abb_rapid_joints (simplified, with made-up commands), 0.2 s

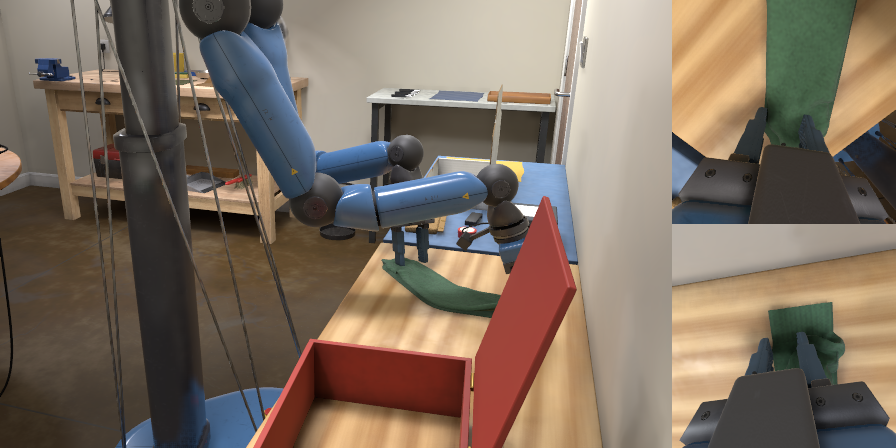R joints -1 20 82 -5 -82 14, 637 -220 23, 35 -8 -93, -22 -98 0, 33. L joints -33 7 101 7 -98 -34, 430 -42 21, 8 -20 -98, -93 -37 0, 43. Torso joints 666. Base. Camera 320 -1274 544, -4 94 -34, 100 4 0
T_ROB_R: MoveAbsJ [-1.5,20.4,81.6,-4.9,-81.7,13.8], v10, fine, tool0;
T_ROB_R: g_MoveTo 33.1;
T_ROB_L: MoveAbsJ [-32.6,6.9,101.4,7.3,-97.8,-34.3], v10, fine, tool0;
T_ROB_L: g_MoveTo 43.3;
Set_torso [665.6];
Set_base [0.0,0.0,0.0];

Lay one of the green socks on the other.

T_ROB_R: MoveAbsJ [-1.5,20.3,82.6,-4.9,-82.6,13.7], v30, fine, tool0;
T_ROB_R: g_MoveTo 45.1;
T_ROB_L: MoveAbsJ [-32.4,7.1,102.1,7.4,-98.7,-34.4], v30, fine, tool0;
Set_base [0.1,0.1,0.0];
